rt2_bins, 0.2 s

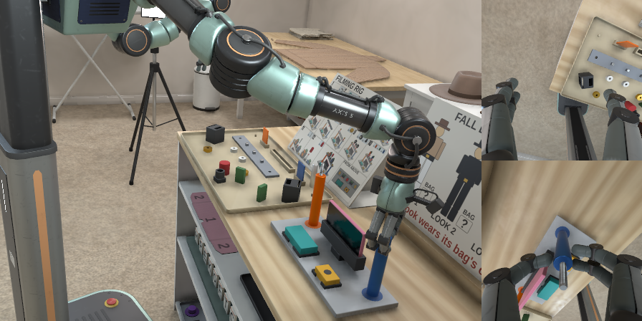R 342 -744 131, 0 0 -100, -95 -30 0, 26, tips 0 -22 129, 12 21 131, -12 21 131. L 567 183 218, 0 0 -100, 0 -100 0, 126, tips 0 75 145, 12 -74 147, -12 -74 147. Base. Camera -386 -1187 643, 57 71 -41, 80 -60 8

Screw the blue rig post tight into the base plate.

0 128 129 128 128 128 218 203 128 128 128 128 128 128 128 128 128 128 128 128 128 128 128 0 128 128 128 128 128 128 128 128 128 128 128 128
